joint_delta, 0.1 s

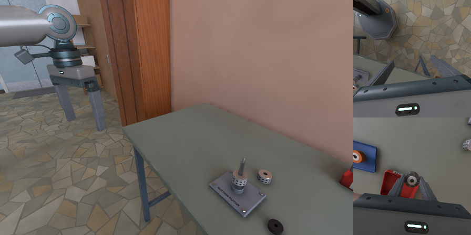R joints 104 38 -95 73 -80 97 -122, 711 -312 960, -1 1 -100, 39 92 0, 48. L joints 3 120 15 111 124 -94 26, 406 487 1094, 0 0 -100, 0 100 0, 128. Torso joints 574. Camera 137 41 1329, 80 40 -45, 44 -90 0

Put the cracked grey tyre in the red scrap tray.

R485509486419481487408490
